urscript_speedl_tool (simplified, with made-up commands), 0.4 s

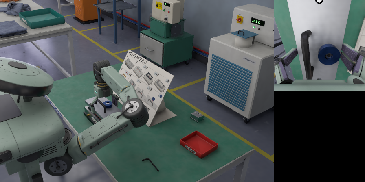R -172 904 1364, 0 100 0, 83 0 55, 120. Base. Camera 984, 0 50 86, 100 0 0

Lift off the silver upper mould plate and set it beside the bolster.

speedl(in_tool([0.001, 0.000, 0.000, 0.00, 0.00, 0.00]), a=5)
rq_move(53)
set_base([0.000, 0.000, 0.000])
